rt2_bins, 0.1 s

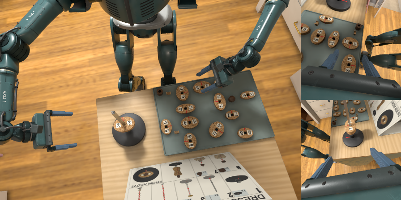R 563 -209 185, -21 67 -71, 96 30 0, 110. L 328 286 89, 15 -67 -73, -98 -21 0, 68. Base. Camera 694 152 900, -33 -10 -94, -4 100 -9

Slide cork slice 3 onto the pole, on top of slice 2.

0 128 128 128 128 128 128 0 126 130 123 128 128 128 98 128 128 128
